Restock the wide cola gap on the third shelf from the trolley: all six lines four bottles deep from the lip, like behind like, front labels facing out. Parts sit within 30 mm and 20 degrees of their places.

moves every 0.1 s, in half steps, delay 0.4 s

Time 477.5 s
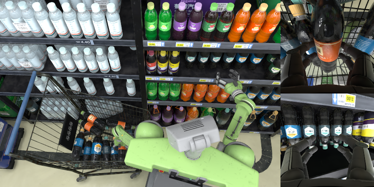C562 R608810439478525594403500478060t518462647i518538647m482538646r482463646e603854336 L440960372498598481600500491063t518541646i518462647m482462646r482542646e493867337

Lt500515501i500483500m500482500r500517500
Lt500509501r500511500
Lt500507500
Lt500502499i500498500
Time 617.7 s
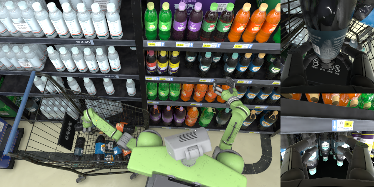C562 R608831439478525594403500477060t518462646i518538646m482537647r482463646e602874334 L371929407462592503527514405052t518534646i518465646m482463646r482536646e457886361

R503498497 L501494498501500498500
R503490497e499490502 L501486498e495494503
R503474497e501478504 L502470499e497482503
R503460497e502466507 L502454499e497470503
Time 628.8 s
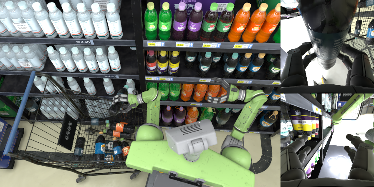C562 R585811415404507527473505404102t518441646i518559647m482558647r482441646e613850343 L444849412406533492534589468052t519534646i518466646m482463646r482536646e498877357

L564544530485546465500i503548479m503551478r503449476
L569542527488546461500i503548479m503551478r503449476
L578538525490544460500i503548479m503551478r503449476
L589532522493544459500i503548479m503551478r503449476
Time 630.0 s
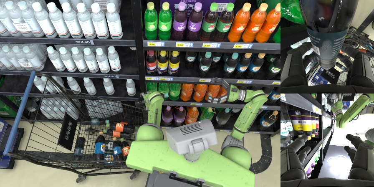C562 R585811415404507527473505404102t518441646i518559647m482558647r482441646e613850343 L492877431478590539524544413052t519533646i518465646m482463646r482536646e498873350

L619460489492530446500i503548479m503551478r503449476
L616454484490530445500i503548479m503551478r503449476
L609446480488530447500i504548479m503551478r503449476
L601438478485532448500t499465487i504548479m503551478r503449476
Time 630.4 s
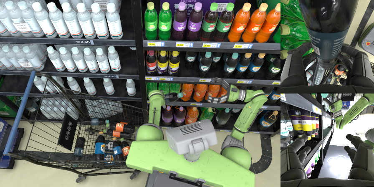C562 R586811415404507527473505404102t518441646i518559647m482558647r482441646e613850343 L522875432526589536515533407052t519533646i518465646m482463646r482536646e498868351

L593428478483532450500i504548479m504551478r503449476
L583424477480532451500i504548479m504551478r503449476
L573422476480532453500i504548479m504551478r503449476
R499498498 L558424478480528457500i504548479m504551478r503449476
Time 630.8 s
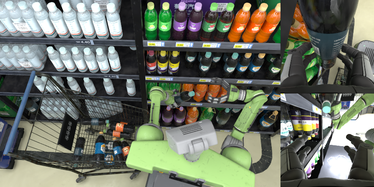C562 R586811415404507527473505404102t518441646i518559647m482558647r482441646e613850343 L544867428559578522505524403052t519533646i518465646m482463646r482536646e499866354

L542436484484522467500i504548479m504551478r503449476
L530450488488516474500i504548479m503551478r503449476
L517470490492510483500i504548479m503551478r503449476
L508484494i504548479m503551478r503449476
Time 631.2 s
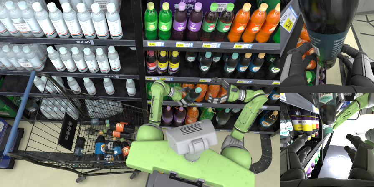C562 R586811415404507527473505404102t518441646i518559647m482558647r482441646e613850343 L563852423584554496488511401052t518533646i518466646m482463646r482536646e500861362

L501492498499502498500i504548479m503551478r503449476
Li504548479m503551478r503449476
Li504548479m503551478r503449476
Li503548479m503551478r503449476
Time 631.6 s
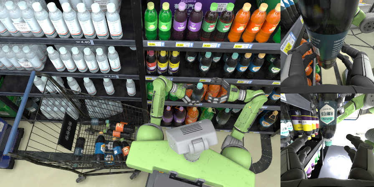C562 R586811415404507527473505404102t518441646i518559647m482558647r482441646e613850343 L571842420591536480476506403052t518533646i518466646m482463646r482536646e502859367

Li503548479m503551478r503449476
Li503548479m503551478r503449476
Re501502502 Li503548479m503551478r503449476e499486496
R496498499 L496496499i503548479m503551478r503449476
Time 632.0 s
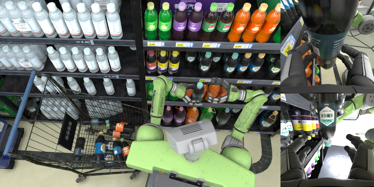C562 R586811415404507527473505404102t518441646i518559647m482558647r482441646e613850343 L571841420591535479476505403052t518533646i518466646m482463646r482536646e502859368

Li503548479m503551478r503449476
Li503548479m503551478r503449476
Li503548479m503551478r503449476
Li503548479m503551478r503449476
R495498496t500504500i500498500m500499500r500503500 Li503548479m503551478r503449476
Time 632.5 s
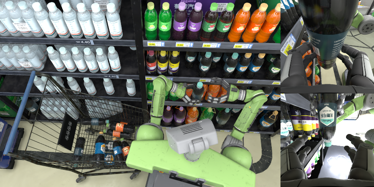C562 R585811415404507527473505404102t518441646i518559647m482558647r482441646e613850344 L571841420591535479476505403052t518533646i518466646m482463646r482536646e502857367

R477502502502502501500t500510500i500493500m500493500r500508500 Li503548479m503551478r503449476
R455506506502504501500t500513500i500489500m500489500r500512500 Li503548479m503551478r503449476
R442508509501504502500i500489500m500489500r500512500 L497496497i503548479m503551478r503449476
R443506511t500505500i500488500m500489500r500512500 Li503548479m503551478r503449476
R449504511500502500500t500503500i500488500m500489500r500512500 Li503548479m503551478r503449476
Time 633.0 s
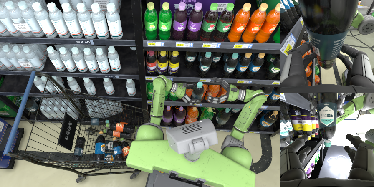C562 R585811415404507527473505404098t518443646i518558647m482558647r482443646e613850344 L571841420591535479476505403052t518533646i518466646m482463646r482536646e502857367

R458502509t500504500i500488500m500489500r500512500 Li503548479m503551478r503449476
R476502506t500506500i500488500m500488500r500512500 Li503548479m503551478r503449476
Rt500508500i500501500m500488500r500512500 Li503548479m503551478r503449476
R499498498t500512500i500502500m500488500r500512500 Lt500466487i503548479m503551477r503449476
